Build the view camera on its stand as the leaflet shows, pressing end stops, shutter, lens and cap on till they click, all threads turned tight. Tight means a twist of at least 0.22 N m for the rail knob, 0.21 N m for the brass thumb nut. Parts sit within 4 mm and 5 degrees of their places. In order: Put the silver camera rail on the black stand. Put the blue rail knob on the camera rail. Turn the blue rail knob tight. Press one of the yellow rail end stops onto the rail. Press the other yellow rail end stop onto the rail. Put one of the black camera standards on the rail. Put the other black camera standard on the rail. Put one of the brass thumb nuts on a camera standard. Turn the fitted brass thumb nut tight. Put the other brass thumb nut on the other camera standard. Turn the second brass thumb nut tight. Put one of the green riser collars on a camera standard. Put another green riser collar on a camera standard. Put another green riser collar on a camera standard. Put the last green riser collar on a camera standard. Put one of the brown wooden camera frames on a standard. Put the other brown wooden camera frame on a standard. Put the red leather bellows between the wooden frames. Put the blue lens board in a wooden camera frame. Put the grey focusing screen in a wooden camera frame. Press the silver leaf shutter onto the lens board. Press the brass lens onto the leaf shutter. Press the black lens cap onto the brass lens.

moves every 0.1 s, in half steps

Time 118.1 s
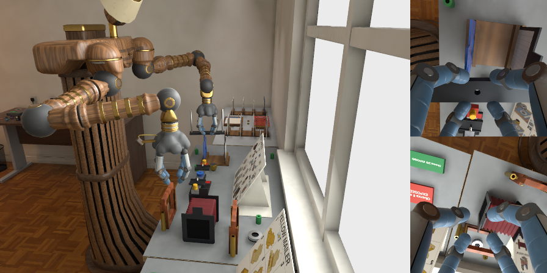C520 R465630500500600500559500581045t500468679i532500679m500532679r468500679e361571490 L499656695500600500573500568052t500537677i535502677m497465677r464497677e484556797

L485504399498506500500e577524410
L483510399498506500500
L482512400t499486494m515519491
L484516401498504500500
L484518403498506500500e552528396
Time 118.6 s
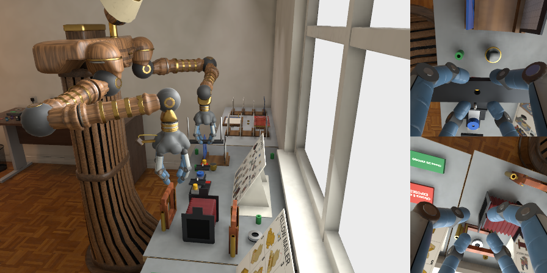C520 R465630500500600500559500581045t500468679i532500679m500532679r468500679e361570490 L495660666500600500576500565052t500537677i535502677m497465677r464497677e503564770

L484524403498506500500
L483528405498506500500
L484534409498506500500
L487540420498506500500e520538408
L490542444498506500500e511532433
